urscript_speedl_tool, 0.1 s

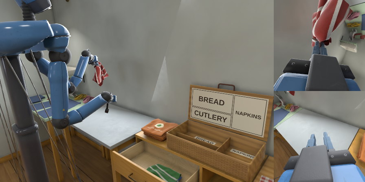R -225 466 1437, 3 42 91, 100 -1 -3, 29. L -403 225 1878, 18 50 85, -98 20 9, 7. Base. Camera 1547, -2 27 96, 100 7 0

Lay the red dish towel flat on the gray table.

speedl(in_tool([-0.019, -0.027, 0.036, 0.13, 0.16, 0.00]), a=5) # right
rq_move(175) # right
speedl(in_tool([0.026, -0.080, -0.130, 0.13, -0.03, -0.04]), a=5) # left
rq_move(236) # left
set_base([0.000, 0.000, 0.00])
